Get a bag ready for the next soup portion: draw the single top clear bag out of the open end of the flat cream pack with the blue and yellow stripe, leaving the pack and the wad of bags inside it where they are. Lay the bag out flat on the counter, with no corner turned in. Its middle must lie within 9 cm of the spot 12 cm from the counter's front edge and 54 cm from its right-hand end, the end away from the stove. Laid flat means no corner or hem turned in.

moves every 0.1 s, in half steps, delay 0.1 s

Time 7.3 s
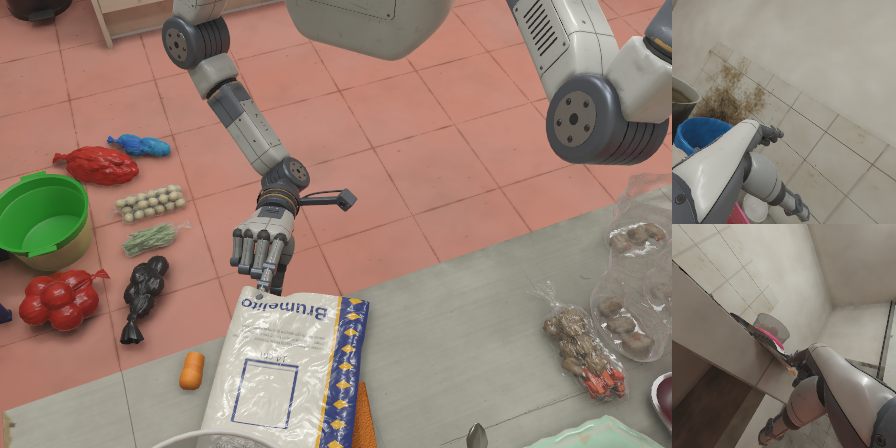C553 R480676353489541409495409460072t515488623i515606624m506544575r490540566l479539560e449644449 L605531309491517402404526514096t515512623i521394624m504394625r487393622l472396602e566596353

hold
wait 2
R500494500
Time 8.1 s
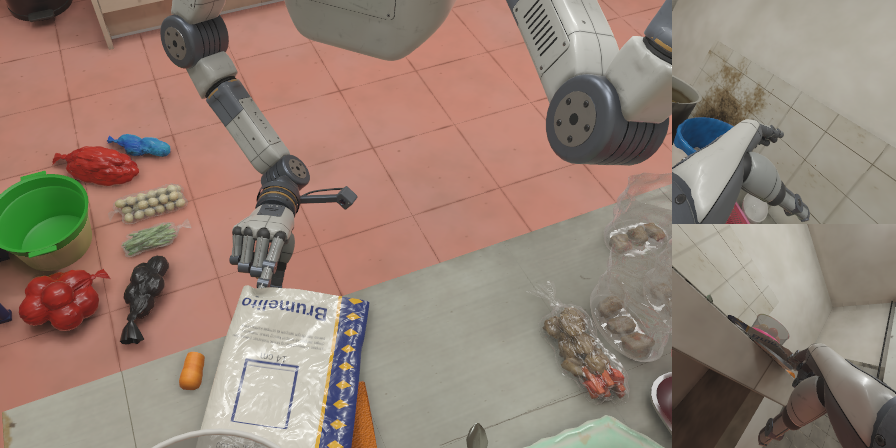C553 R480674352489541409495409460072t515488623i515606624m506544575r490540566l479539560e448644450 L605531309491517402404526514096t515512623i521394624m504394625r487393622l472396602e566596353

R507490491
R511490491
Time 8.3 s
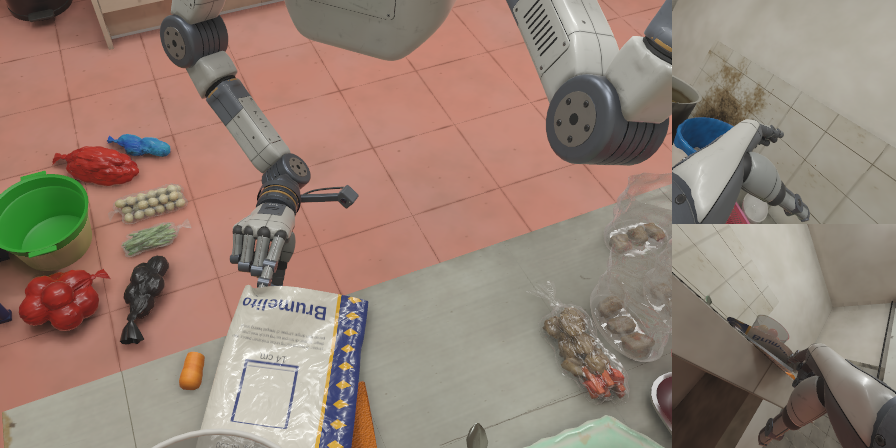C553 R480673352489541409495409460072t515488623i515606624m506544575r490540566l479539560e448644450 L605531309491517402404526514096t515512623i521394624m504394625r487393622l472396602e566596353

R515494492
R510496494
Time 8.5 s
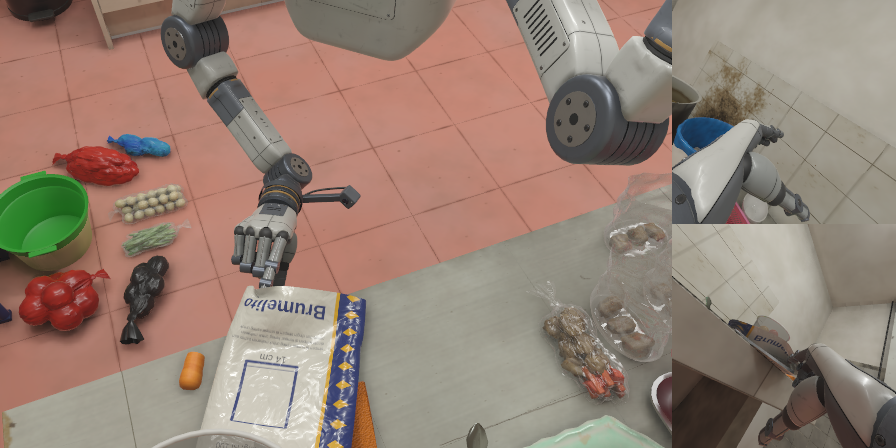C553 R481672351489541409495409460072t515488623i515605624m506544575r490540566l479539560e448644449 L605531309491517402404526514096t515512623i521394624m504394625r487393622l472396602e566596353

hold
hold
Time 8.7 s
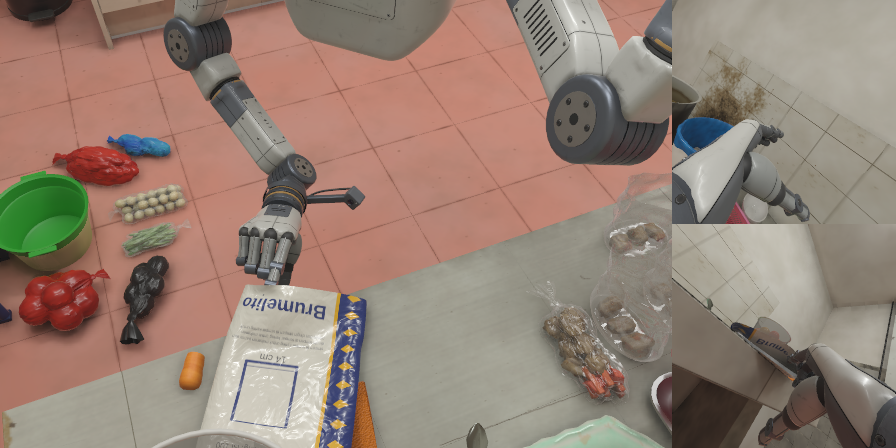C553 R482672350489541409495409460072t515488623i515605624m506544575r490540566l479539560e449644449 L605531309491517402404526514096t515512623i521394624m504394625r487393622l472396602e566596353

hold
R514500495502500501500
R526498488504500499500
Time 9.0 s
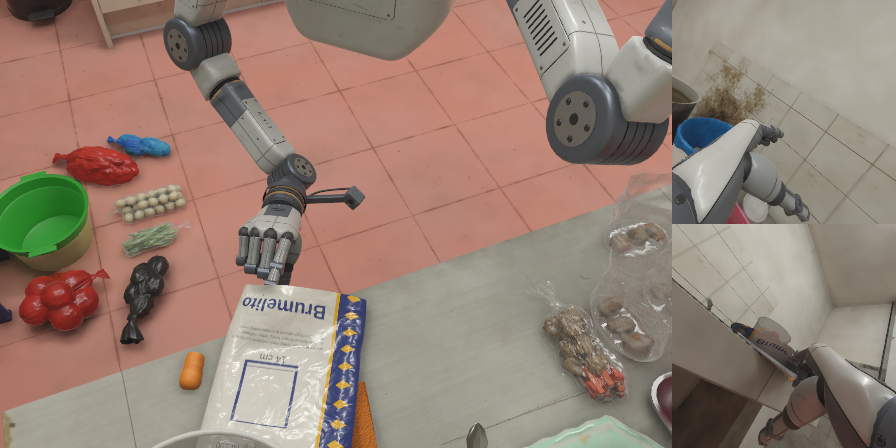C553 R483672350489541409495409459072t515488623i515605624m506544575r490540566l479539560e450644448 L605531309491517402404526514096t515512623i521394624m504394625r487393622l472396602e566596353

R533498486504500499500
R533498484504500499500
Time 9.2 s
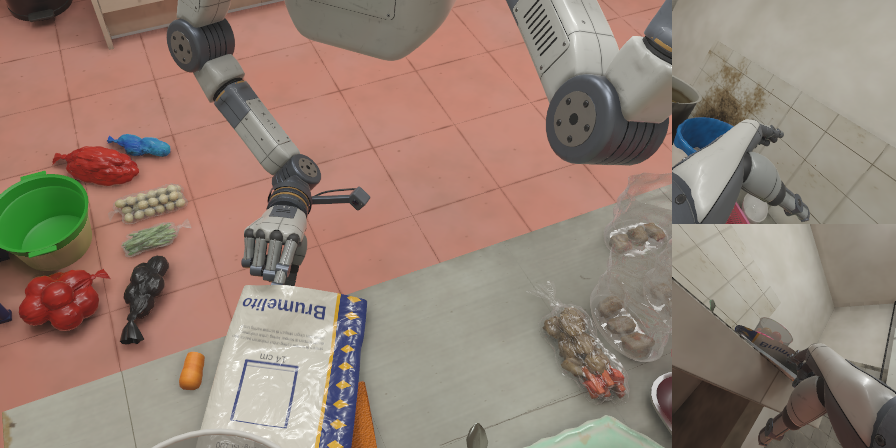C553 R485672349489542410495409458072t515488623i515605624m506544575r490540566l479539560e451644448 L605531309491517402404526514096t515512623i521394624m504394625r487393622l472396602e566596353

R531498484506500500500
R530498483509500498500
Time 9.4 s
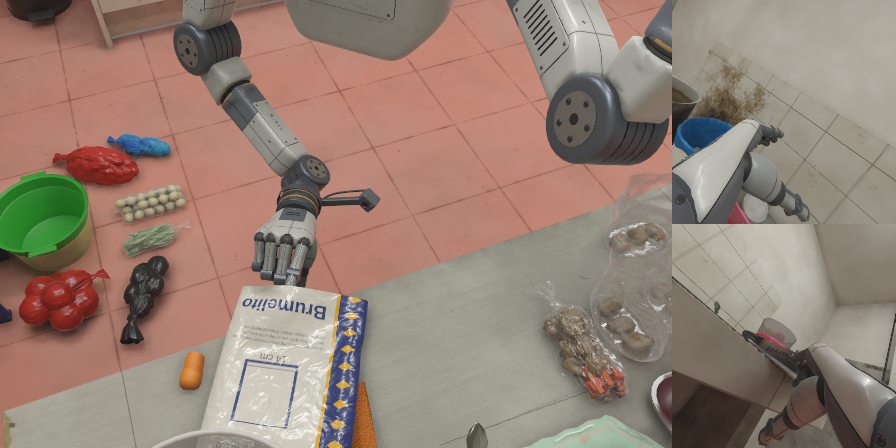C553 R489672347489544411494410456072t515488623i515605624m506544575r490540566l479539560e455645446 L605531309491517402404526514096t515512623i521394624m504394625r487393622l472396602e566596353

R528498483509498498500
R523498484509498498500
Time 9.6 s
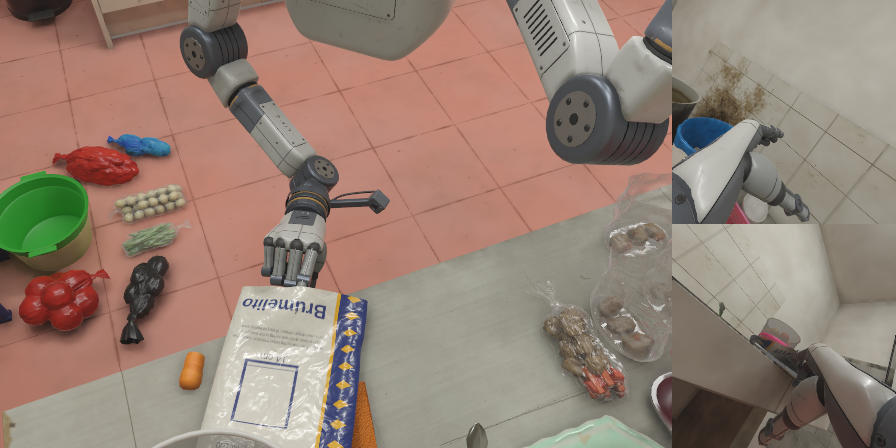C553 R492672346489546412494411454072t515488623i515605624m506544575r490540566l479539560e456645445 L605531309491517402404526514096t515512623i521394624m504394625r487393622l472396602e566596353

R515498483506500500500
R510500486504500499500
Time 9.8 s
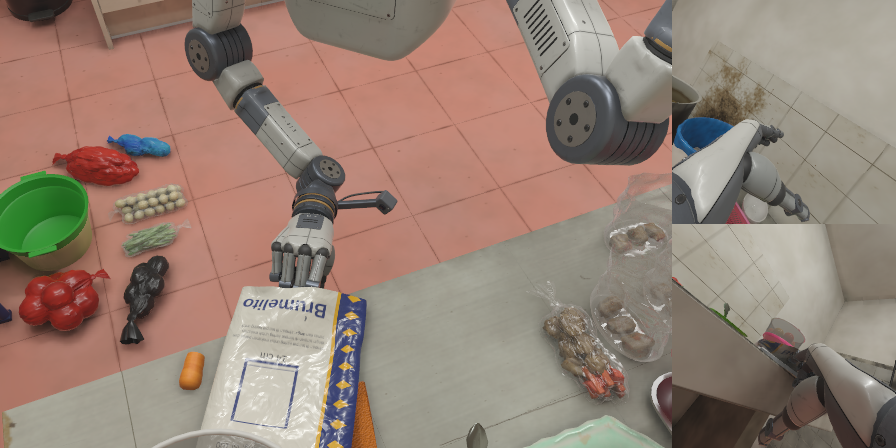C553 R495672343490550414494413450072t515488623i515605624m506544575r490540566l479539560e459646444 L605531309491517402404526514096t515512623i521394624m504394625r487393622l472396602e566596353

R503504490
R499508496502500501500
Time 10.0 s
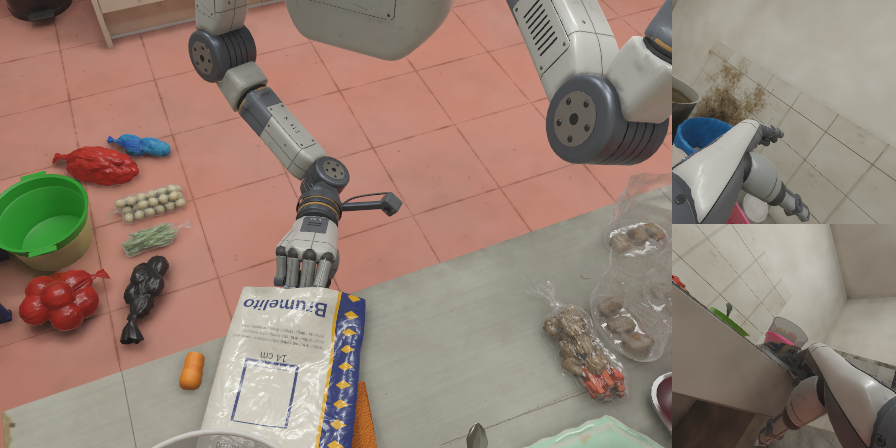C553 R496672342490551415494414449072t515488623i515606624m506544575r490540566l479539560e460646443 L605531309491517402404526514096t515512623i521394624m504394625r487393622l472396602e566596353

R501508498
R500508500
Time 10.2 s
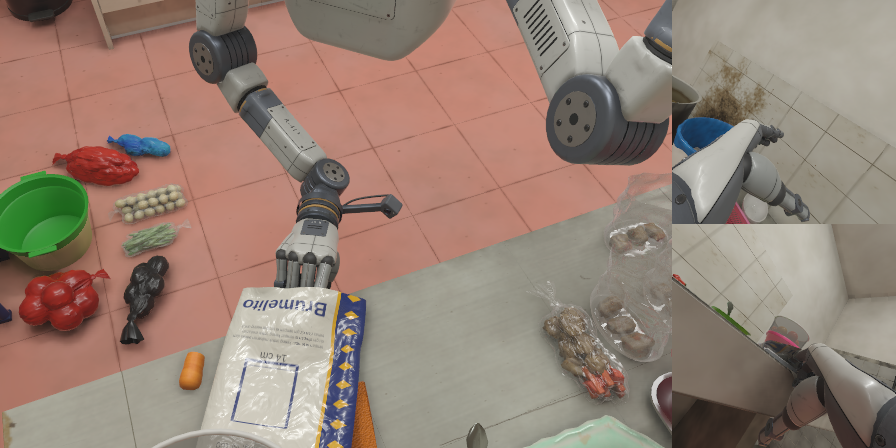C553 R496672342490551415494414449072t515488623i515606624m506544575r490540566l479539560e460645443 L605531309491517402404526514096t515512623i521394624m504394625r487393622l472396602e566596353

hold
hold
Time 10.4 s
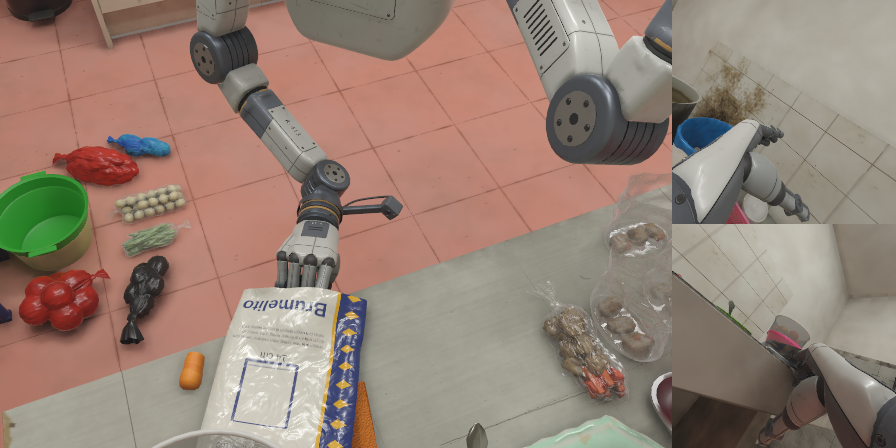C553 R496673342490551415494414449072t515488623i515606624m506544575r490540566l479539560e460645443 L605531309491517402404526514096t515512623i521394624m504394625r487393622l472396602e566596353

R500502500
Rm500499499
hold
R501502502
R502502507
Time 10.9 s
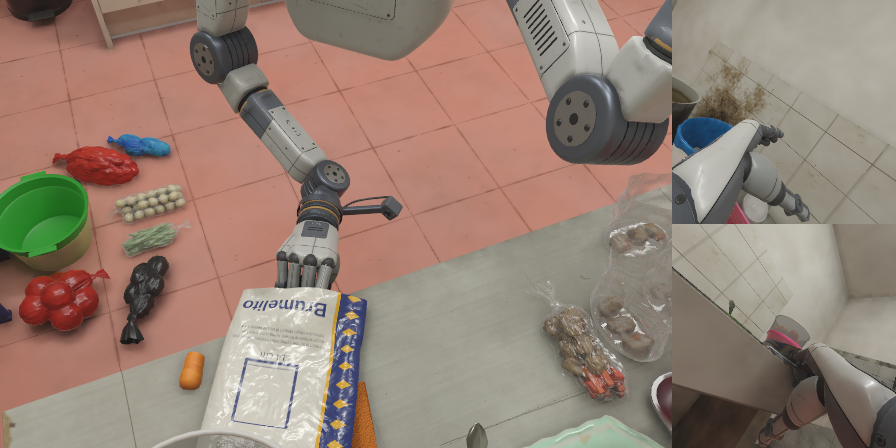C553 R496673342490551415494414449072t515488623i515606624m506543574r490540566l479539560e460645443 L605531309491517402404526514096t515512623i521394624m504394625r487393622l472396602e566596353

R503500511m501500500
R504500516
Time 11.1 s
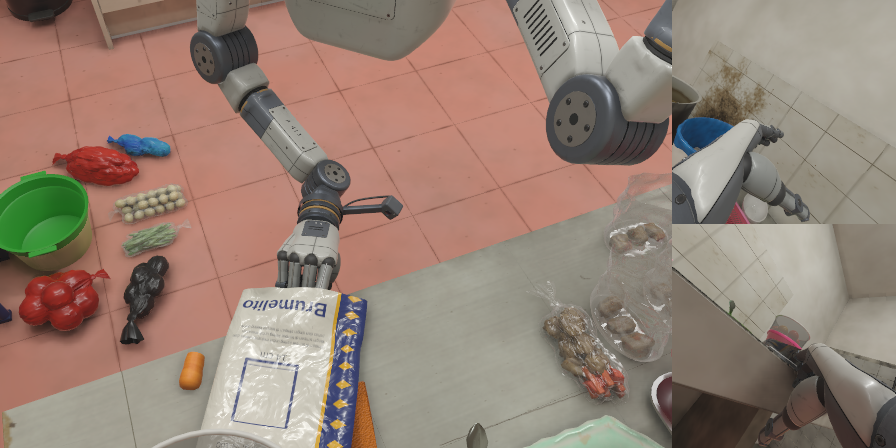C553 R496674342490552415494414449072t515488623i515606623m506543574r490540566l479539560e460646443 L605531309491517402404526514096t515512623i521394624m504394625r487393622l472396602e566596353

R506500516m500500501
R506500516
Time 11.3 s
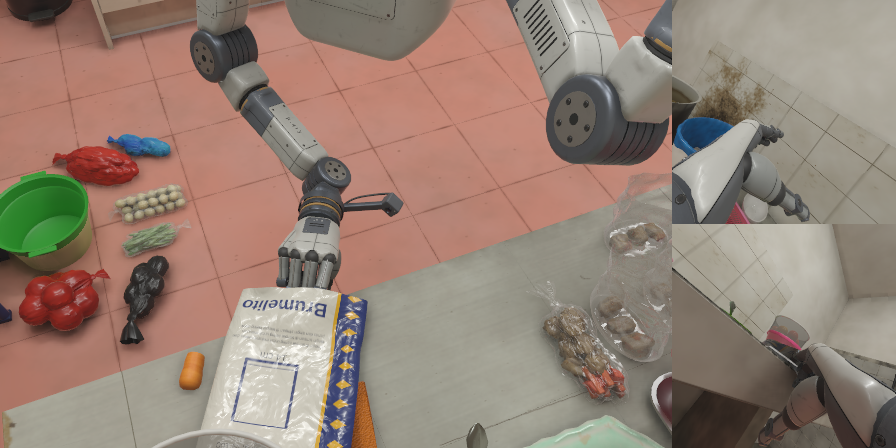C553 R496674344490552415494414449072t515488623i515606623m507543574r490540566l479539560e460646444 L605531309491517402404526514096t515512623i521394624m504394625r487393622l472396602e566596353

R505500518
R503500518
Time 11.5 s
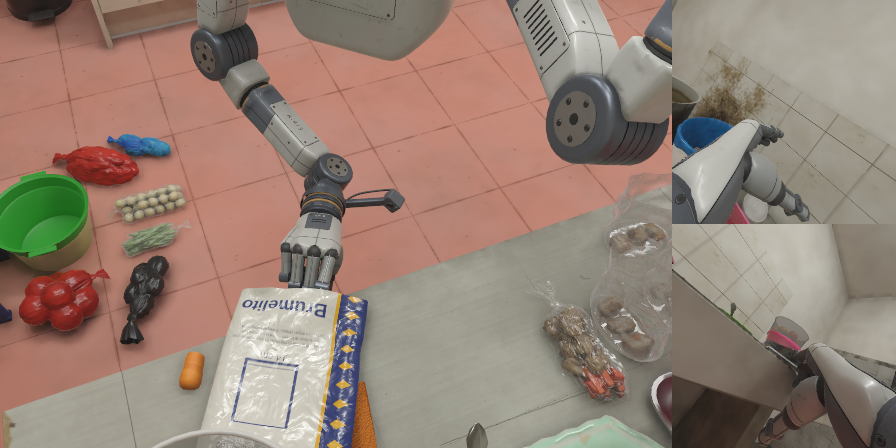C553 R497674346490552415494414449072t515488623i515606623m506543574r490540566l479539560e460646446 L605531309491517402404526514096t515512623i521394624m504394625r487393622l472396602e566596353

R504500516
R504498516
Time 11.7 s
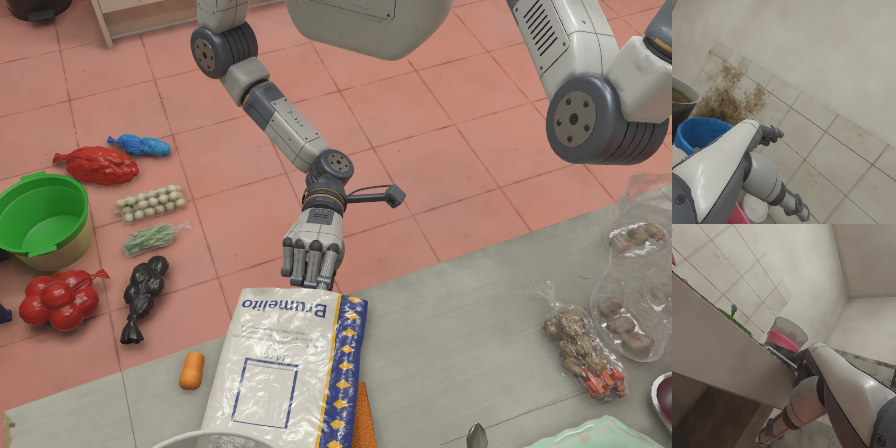C553 R497674348490552415494414449072t515488623i515606624m506543575r490540566l479539560e459646447 L605531309491517402404526514096t515512623i521394624m504394625r487393622l472396602e566596353

R505494514
R504490509
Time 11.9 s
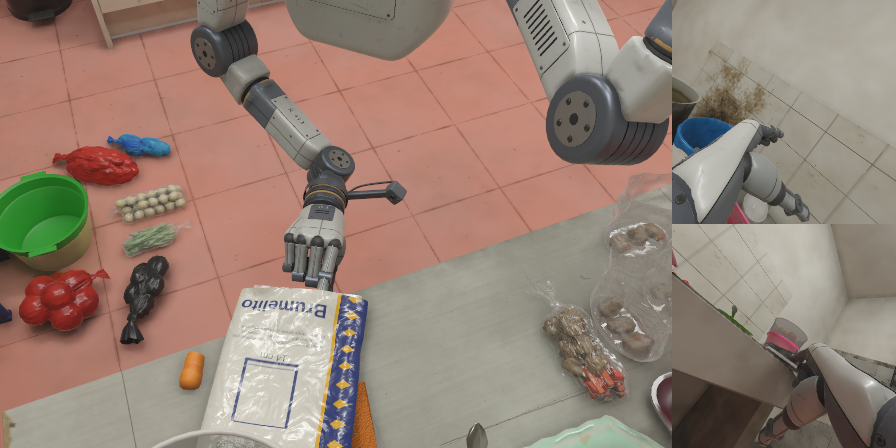C553 R498673349490552415494414449072t515488623i515606624m506543575r490540566l479539560e459646448 L605531309491517402404526514096t515512623i521394624m504394625r487393622l472396602e566596353

R501494504
hold
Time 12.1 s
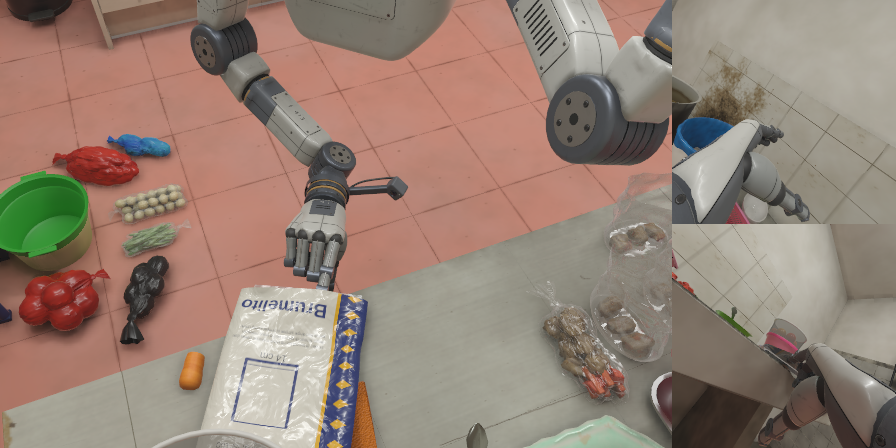C553 R498672351490552415494414449072t515488623i515606624m506543575r490540566l479539560e459646449 L605531309491517402404526514096t515512623i521394624m504394625r487393622l472396602e566596353

hold
R500500500
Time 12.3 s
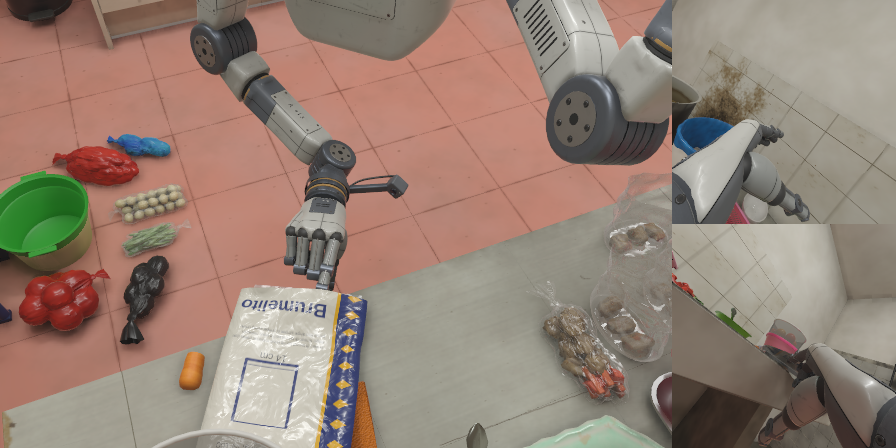C553 R498672351490552415494414449072t515488623i515606624m506543575r490540566l479539560e459646450 L605531309491517402404526514096t515512623i521394624m504394625r487393622l472396602e566596353

R499498502
R501496511
R501494519
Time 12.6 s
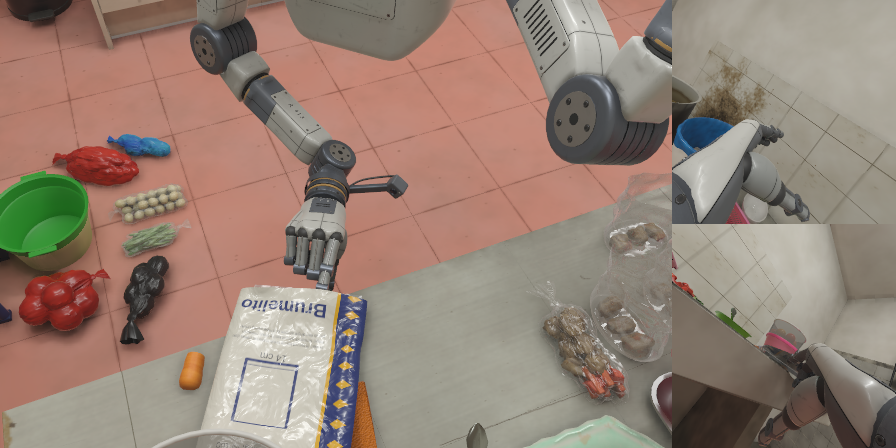C553 R498672351490552415494414449072t515488623i515606624m506543575r490540566l479539560e459646450 L605531309491517402404526514096t515512623i521394624m504394625r487393622l472396602e566596353

R500488523498500499500
R496482522494500500500t500505502i500495502
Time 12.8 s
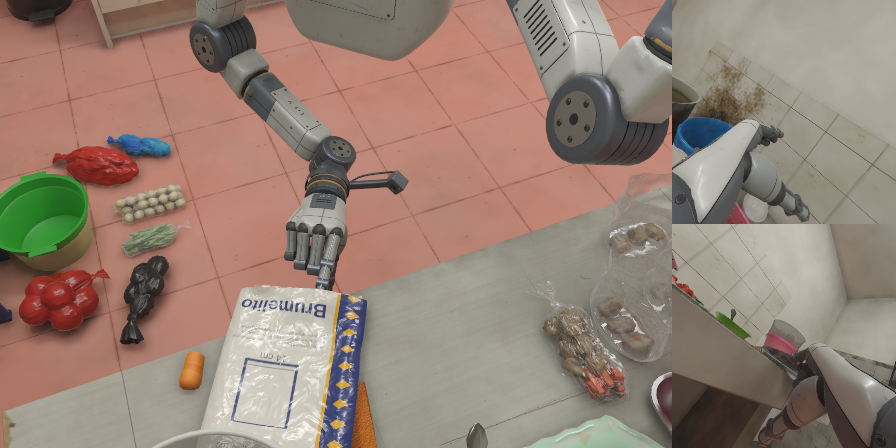C553 R498671353490552415494414449072t515488623i515606624m506543575r490540566l479539560e458646452 L605531309491517402404526514096t515512623i521394624m504394625r487393622l472396602e566596353

R494482513489500501500t500512502i500489502
R491480504485500502500t500511501i500489501
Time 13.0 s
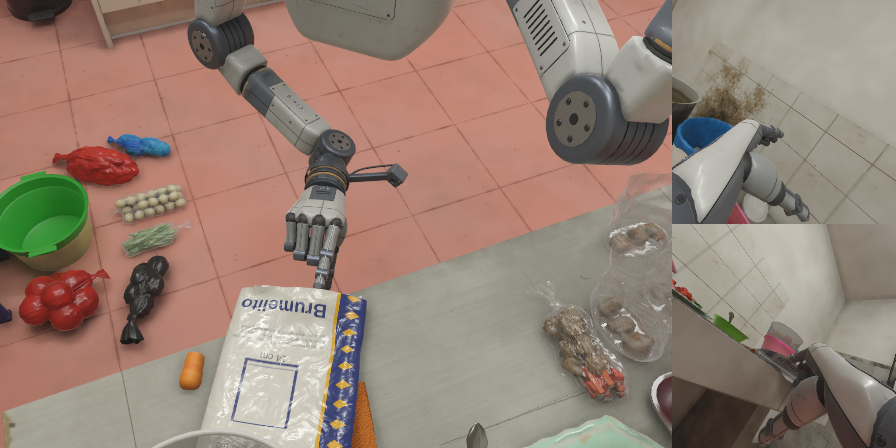C553 R498670355490550414494413450070t515489623i515605624m506543575r490540566l479539560e457646453 L605531309491517402404526514096t515512623i521394624m504394625r487393622l472396602e566596353

R490480499482500503500t500512500i500488500
R488478499481500503500t500509500i500489500
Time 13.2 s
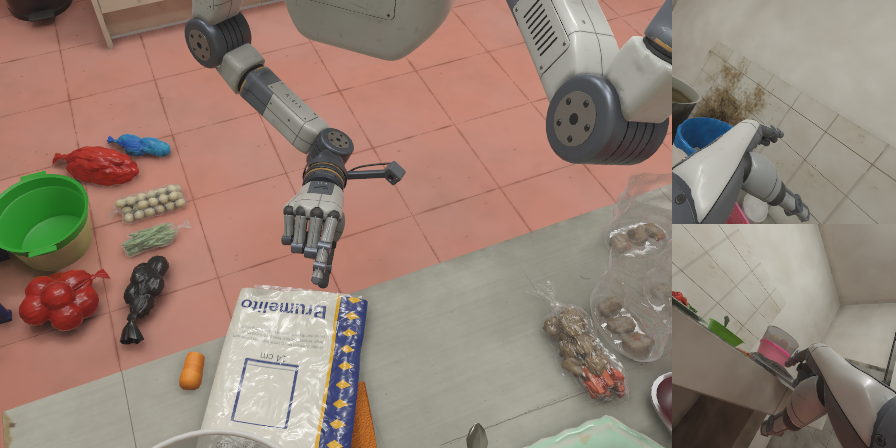C553 R497666356489544411495410457054t515499625i516594626m506543575r490540566l479539560e455646453 L605531309491517402404526514096t515512623i521394624m504394625r487393622l472396602e566596353

R488478499481500501500t500511500i500488500
R490482497483500502500t500512500i500488500
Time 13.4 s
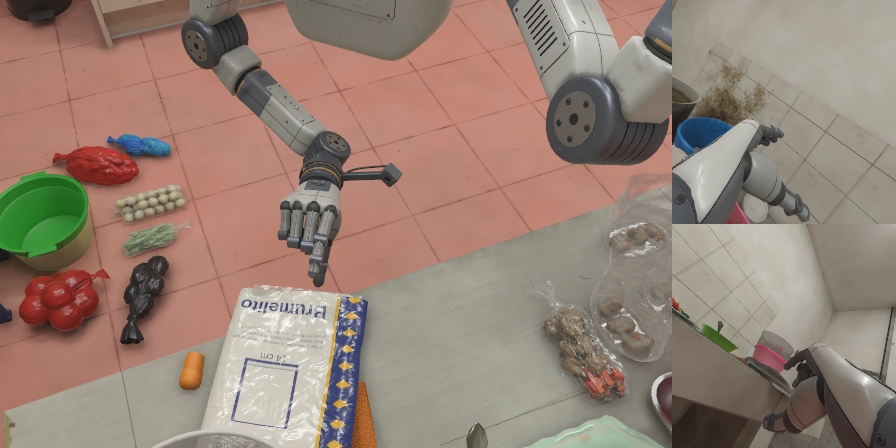C553 R495664356489537408496407463045t515505625i516586626m506543575r490540566l479539560e454646452 L605531309491517402404526514096t515512623i521394624m504394625r487393622l472396602e566596353

R494490498489500501500t500510500i500489500
Rt500509500i500489500
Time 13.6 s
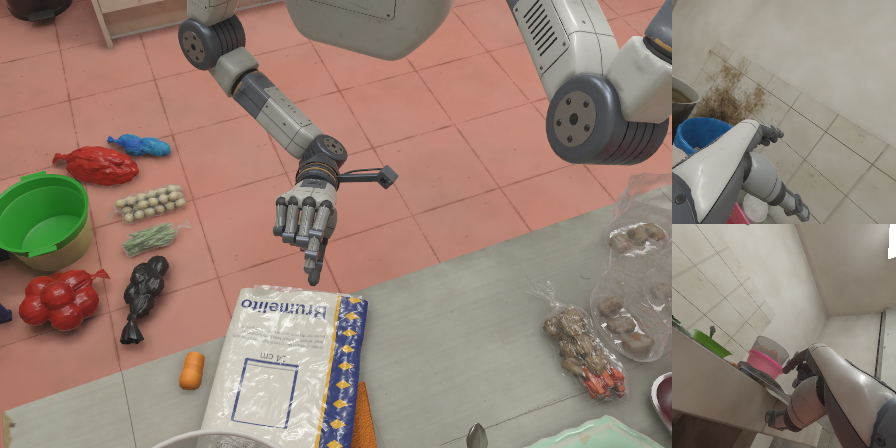C553 R495662355489532406496405468036t515511625i516581626m506543575r490540566l479539560e454645451 L605531309491517402404526514096t515512623i521394624m504394625r487393622l472396602e566596353

Rt500509500i500495500
R500500500t500501500
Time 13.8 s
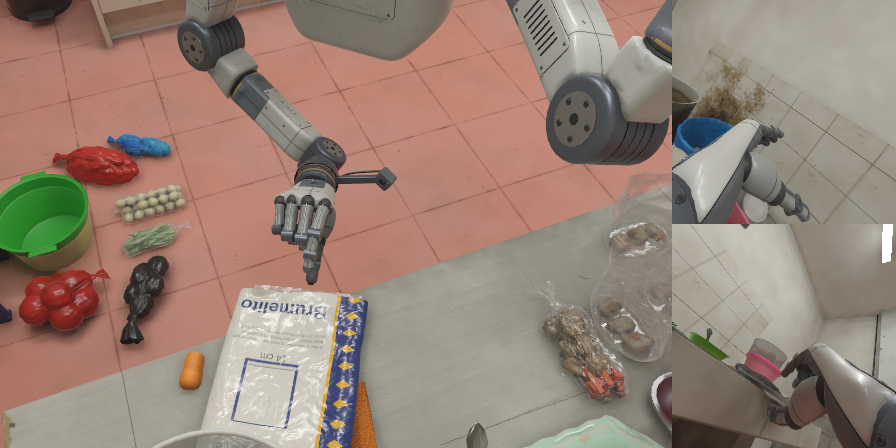C553 R494662355489531406496405469027t515517625i516574626m506543575r490540566l479539560e454645451 L605531309491517402404526514096t515512623i521394624m504394625r487393622l472396602e566596353

Rt500499499i500497499m500501499r500500499
Rt500504500i500497500m500501500
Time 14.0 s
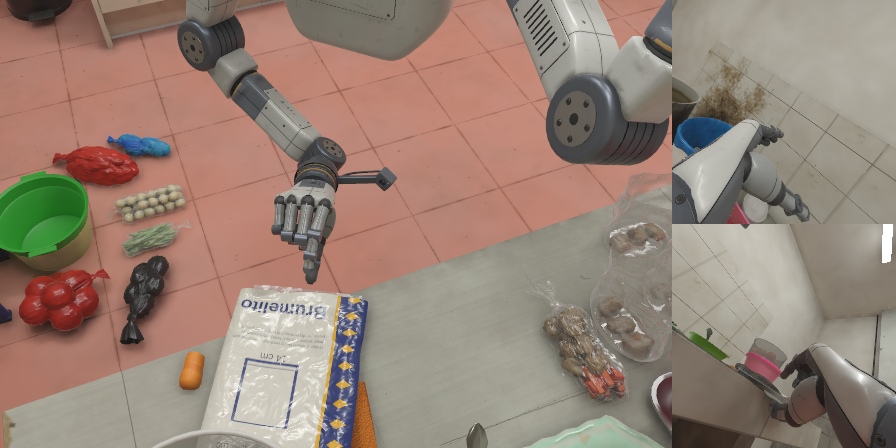C553 R494662355489531406496405469023t515520625i516572626m506543575r490541566l479539560e454645451 L605531309491517402404526514096t515512623i521394624m504394625r487393622l472396602e566596353

Rt500503500i500499500m500500499
Rt500502500m500500499r500500499l500500499
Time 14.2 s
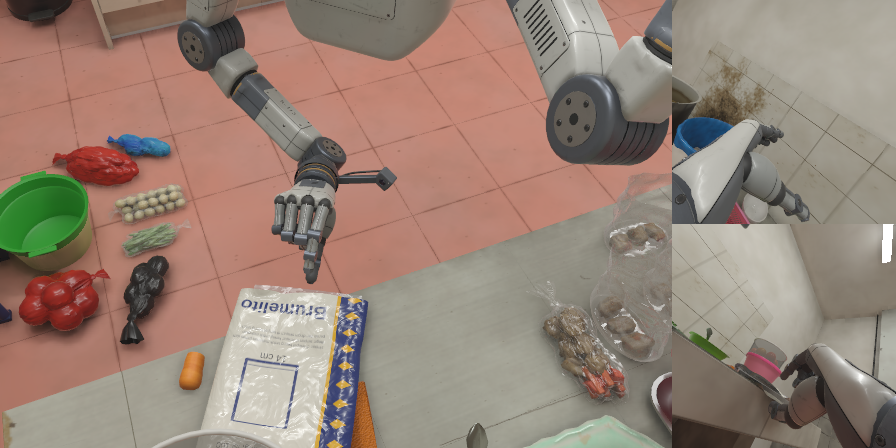C553 R494662355489531406496405469020t515522625i516570625m506544574r490540566l479539559e454645451 L605531309491517402404526514096t515512623i521394624m504394625r487393622l472396602e566596353

R501500496t500505500i500495500m500500501r500500501l501500500
R499502489496500501500m500500501r500500501
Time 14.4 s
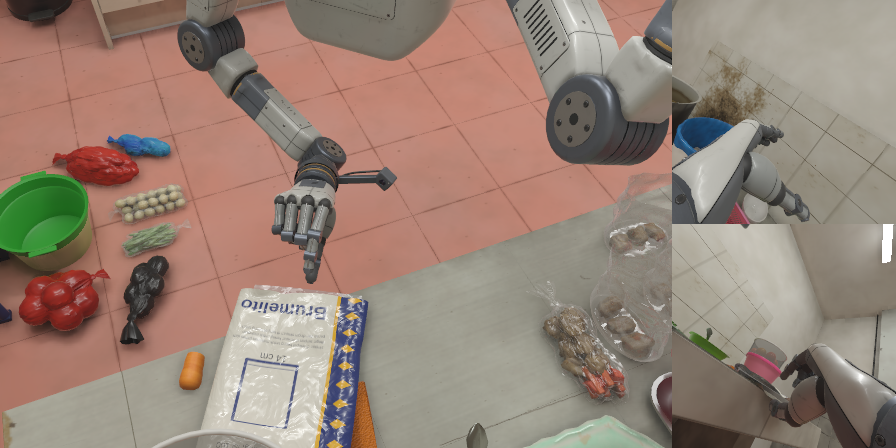C553 R494662355489531406496405469019t515523625i516569626m506544574r490540565l479539559e454645451 L605531309491517402404526514096t515512623i521394624m504394625r487393622l472396602e566596353

R497502481494500500500t500505500l500500501
R498502479494500500500t500505500i500495500
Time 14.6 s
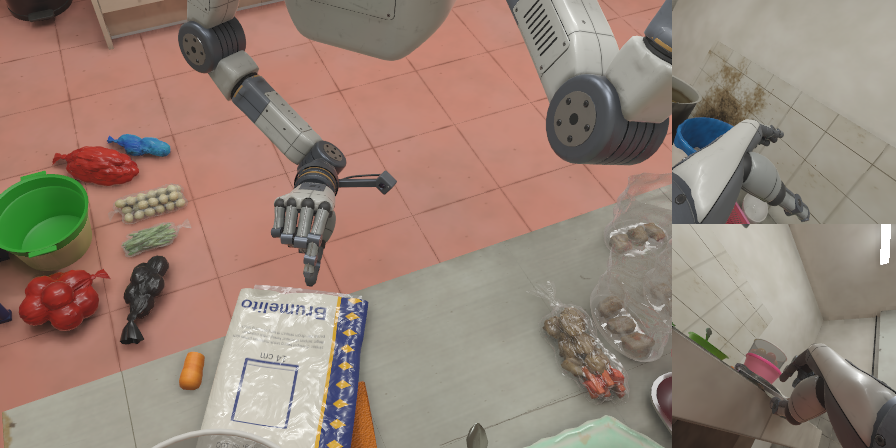C553 R494662354488529405497404471014t515526625i516566626m506543574r490540566l479539559e455645450 L605531309491517402404526514096t515512623i521394624m504394625r487393622l472396602e566596353

R500502477494500500500t500505500
R500504479494500500500t500504499i500496499m500500499r500500499l500500499
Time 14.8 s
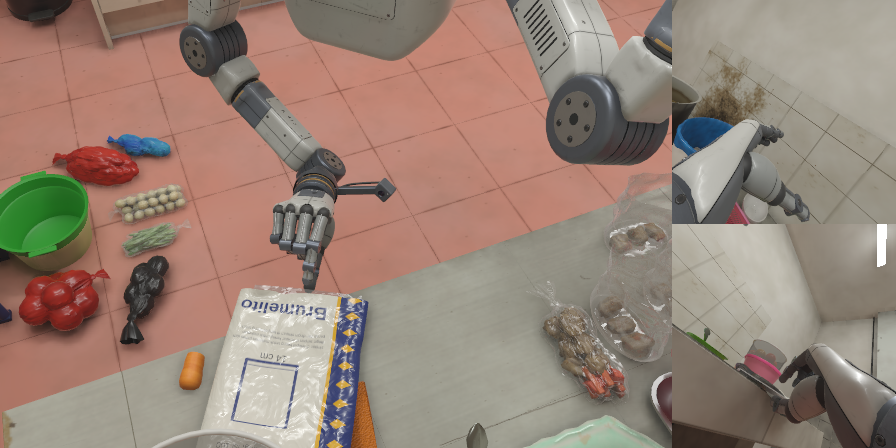C553 R494662351489527404497404474010t515529625i516563626m506543574r490540566l479539560e455645447 L605531309491517402404526514096t515512623i521394624m504394625r487393622l472396602e566596353

R498504483496500501500t500502500i500499500m499500500l501500500
R498502491m499500500
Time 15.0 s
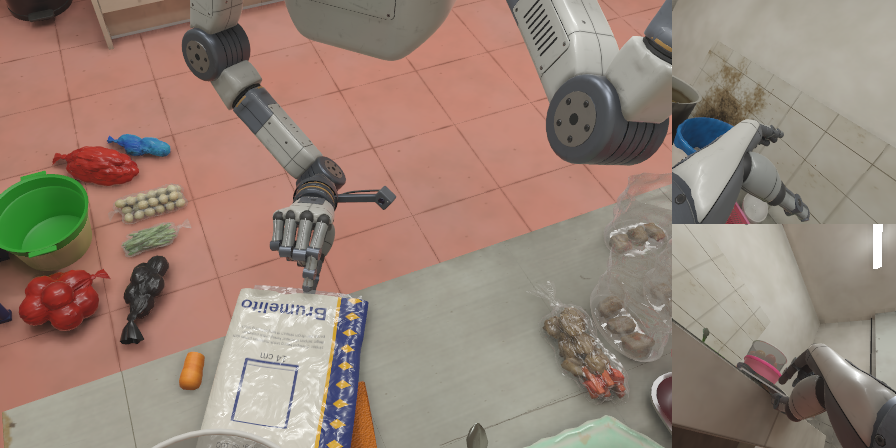C553 R494662349488524404497403476006t516532624i516561625m506543574r490540566l478539559e457645445 L605531309491517402404526514096t515512623i521394624m504394625r487393622l472396602e566596353

Rm500500501
Rm501500500
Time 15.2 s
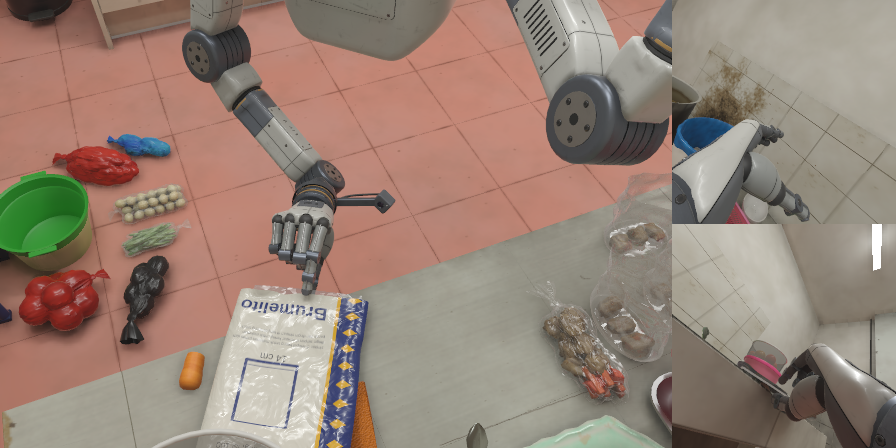C553 R494662348489524404497403476006t515532625i516562626m506543574r490540566l479539560e457645443 L605531309491517402404526514096t515512623i521394624m504394625r487393622l472396602e566596353

Rt499505500i500494500
R500500500
Rt500506500i501494500
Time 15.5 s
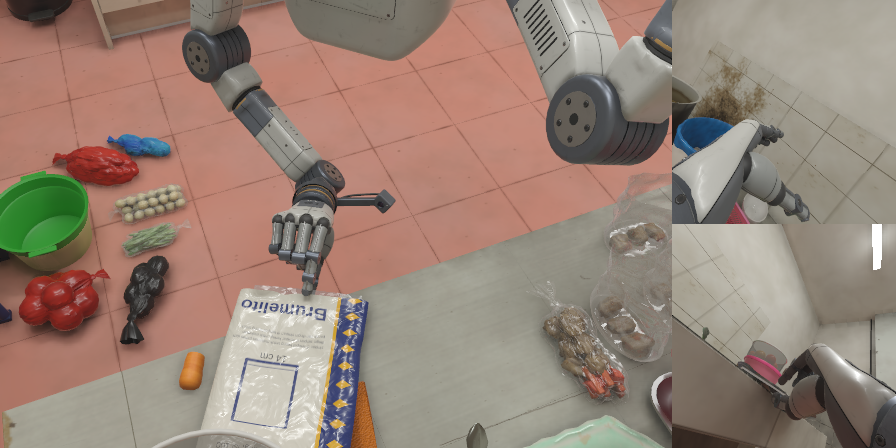C553 R494662348488524404497403476003t515534625i516559626m507543574r490540566l479539560e457645443 L605531309491517402404526514096t515512623i521394624m504394625r487393622l472396602e566596353

Rt500505500i501494500
Rt500505500i501494500
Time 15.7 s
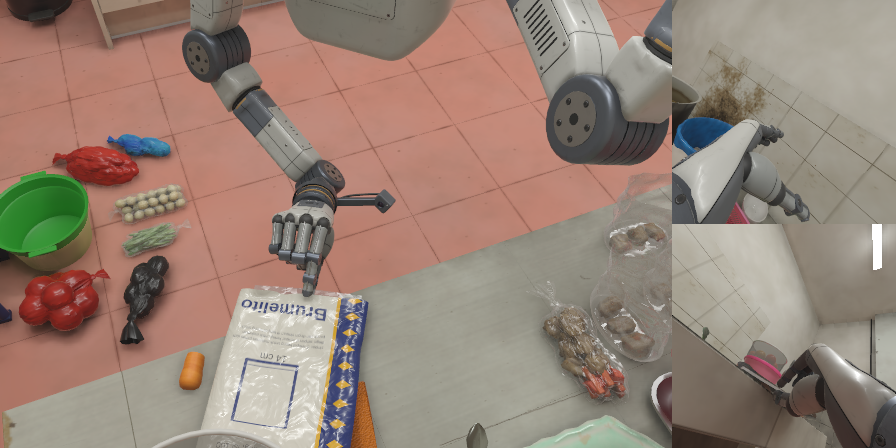C553 R494662348488524404497403476000t515537625i516556626m507543574r490540566l479539560e457645443 L605531309491517402404526514096t515512623i521394624m504394625r487393622l472396602e566596353

Rt500505500i501493499
Rt500507499i501494498
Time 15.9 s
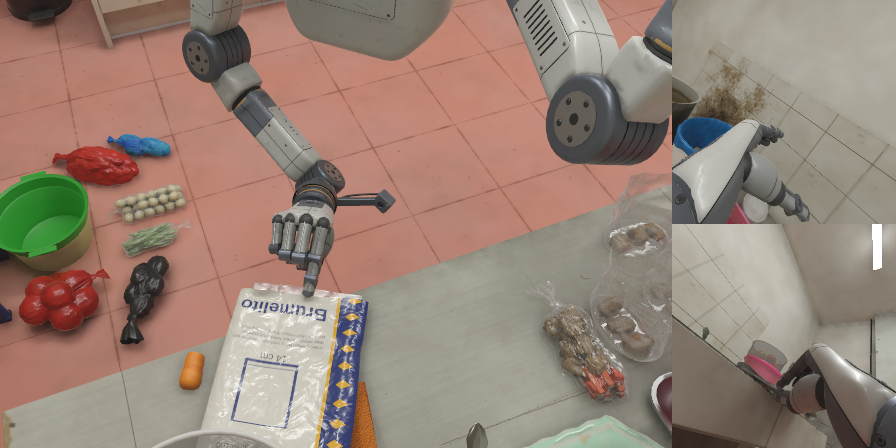C553 R494662348488524404497403476000t515539625i517553626m507543574r490540566l479539560e457645443 L605531309491517402404526514096t515512623i521394624m504394625r487393622l472396602e566596353

Rt500507499
Rt500506498
